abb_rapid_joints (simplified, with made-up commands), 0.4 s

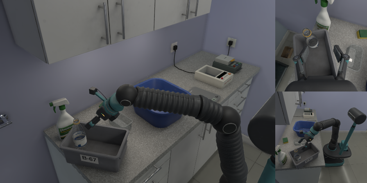R joints -45 11 69 -18 60 24, 558 407 170, 64 26 -72, 40 -92 2, 76. Torso joints 147. Camera -82 766 760, 61 -59 -53, -70 -72 0
MoveAbsJ [-44.7,11.2,68.5,-17.8,59.7,24.3], v10, fine, tool0;
g_MoveTo 76.3;
Set_torso [146.7];

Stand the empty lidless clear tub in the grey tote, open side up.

MoveAbsJ [-35.7,18.4,55.8,-12.6,83.4,31.5], v300, fine, tool0;
g_MoveTo 36.3;
